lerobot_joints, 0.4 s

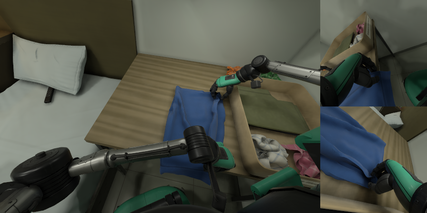R joints 83 85 -95 81 122 -55 -68, 452 -492 807, -7 -8 -99, 65 75 -11, 21, tips 15 29 125, 20 66 125, 4 64 125, -13 64 121, -28 66 109. L joints 57 -5 -89 105 50 -67 1, 170 -252 813, 0 0 -100, 23 97 0, 20, tips 15 -29 125, 21 -64 125, 4 -64 125, -13 -65 122, -27 -66 110. Torso joints 223. Base. Head -20 43. Camera 141 -28 1267, 58 -25 -78, -34 -94 5
{"right_j1.pos": 83.1, "right_j2.pos": 85.5, "right_j3.pos": -94.5, "right_j4.pos": 81.3, "right_j5.pos": 122.0, "right_j6.pos": -54.6, "right_j7.pos": -67.8, "right_grip.pos": 22, "right_thumb_x.pos": 14.9, "right_thumb_y.pos": 29.2, "right_thumb_z.pos": 124.6, "right_index_x.pos": 20.1, "right_index_y.pos": 65.8, "right_index_z.pos": 124.8, "right_middle_x.pos": 4.0, "right_middle_y.pos": 64.0, "right_middle_z.pos": 125.5, "right_ring_x.pos": -12.5, "right_ring_y.pos": 64.3, "right_ring_z.pos": 121.4, "right_little_x.pos": -27.7, "right_little_y.pos": 66.2, "right_little_z.pos": 109.3, "left_j1.pos": 56.9, "left_j2.pos": -5.3, "left_j3.pos": -88.9, "left_j4.pos": 104.6, "left_j5.pos": 49.6, "left_j6.pos": -67.0, "left_j7.pos": 1.3, "left_grip.pos": 21, "left_thumb_x.pos": 15.3, "left_thumb_y.pos": -28.9, "left_thumb_z.pos": 124.8, "left_index_x.pos": 20.7, "left_index_y.pos": -63.8, "left_index_z.pos": 125.4, "left_middle_x.pos": 4.0, "left_middle_y.pos": -63.7, "left_middle_z.pos": 125.3, "left_ring_x.pos": -12.5, "left_ring_y.pos": -64.6, "left_ring_z.pos": 122.0, "left_little_x.pos": -27.5, "left_little_y.pos": -66.1, "left_little_z.pos": 109.6, "t1.pos": 222.7, "forward.pos": 0.0, "left.pos": 0.0, "turn_left.pos": 0.0, "pan.pos": -20.1, "tilt.pos": 42.9}

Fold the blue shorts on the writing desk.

{"right_j1.pos": 83.4, "right_j2.pos": 85.9, "right_j3.pos": -94.1, "right_j4.pos": 81.4, "right_j5.pos": 121.8, "right_j6.pos": -55.3, "right_j7.pos": -67.6, "right_grip.pos": 27, "right_thumb_x.pos": 14.8, "right_thumb_y.pos": 26.1, "right_thumb_z.pos": 124.3, "right_index_x.pos": 21.1, "right_index_y.pos": 67.9, "right_index_z.pos": 125.8, "right_middle_x.pos": 4.0, "right_middle_y.pos": 67.1, "right_middle_z.pos": 125.5, "right_ring_x.pos": -12.5, "right_ring_y.pos": 66.9, "right_ring_z.pos": 121.3, "right_little_x.pos": -27.5, "right_little_y.pos": 69.8, "right_little_z.pos": 109.3, "left_j1.pos": 56.3, "left_j2.pos": -9.6, "left_j3.pos": -89.7, "left_j4.pos": 100.9, "left_j5.pos": 48.5, "left_j6.pos": -66.8, "left_j7.pos": 2.1, "left_grip.pos": 30, "left_thumb_x.pos": 15.0, "left_thumb_y.pos": -23.4, "left_thumb_z.pos": 124.7, "left_index_x.pos": 20.7, "left_index_y.pos": -69.5, "left_index_z.pos": 125.4, "left_middle_x.pos": 4.0, "left_middle_y.pos": -69.5, "left_middle_z.pos": 125.4, "left_ring_x.pos": -12.3, "left_ring_y.pos": -70.1, "left_ring_z.pos": 122.0, "left_little_x.pos": -27.3, "left_little_y.pos": -72.2, "left_little_z.pos": 109.6, "t1.pos": 222.8, "forward.pos": 0.0, "left.pos": 0.0, "turn_left.pos": 0.0, "pan.pos": -20.0, "tilt.pos": 42.9}
